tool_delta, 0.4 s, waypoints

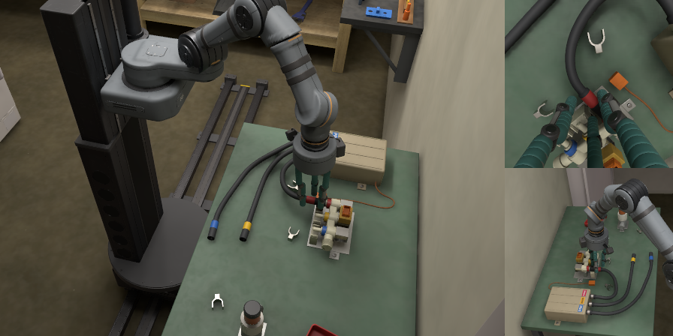R 170 974 805, 8 100 -1, 24 0 97, 37. Camera 1035, 1 73 68, 100 -2 0

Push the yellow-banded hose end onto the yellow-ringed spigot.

R528481477503502513500
